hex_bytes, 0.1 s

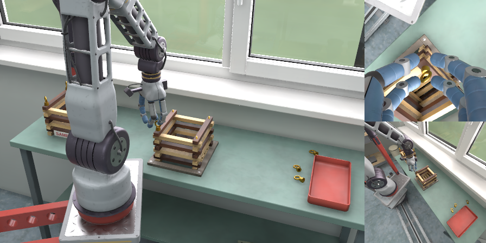R -97 692 1156, -1 100 0, -51 -1 86, 14, tips 18 -15 147, 18 15 146, -18 15 147, -18 -15 147. Base. Camera 1584, 0 52 86, 100 0 0

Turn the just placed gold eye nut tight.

7F37CE80181C83D532E4C800800800800800800800800800800800800800800800
